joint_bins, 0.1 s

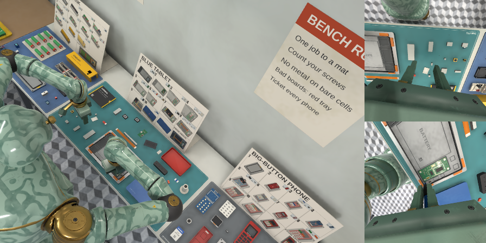R joints 80 32 -90 125 107 -110 -126, 354 -91 71, 0 1 -100, 97 -26 0, 11. L joints 84 52 -89 122 110 -104 93, 406 210 85, 0 0 -100, 18 98 0, 43. Torso joints 296. Base. Camera 57 -499 1282, 48 27 -84, 68 -72 15

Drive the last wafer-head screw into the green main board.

133 126 123 127 129 132 171 0 128 128 128 128 128 128 128 100 128 128 128 128
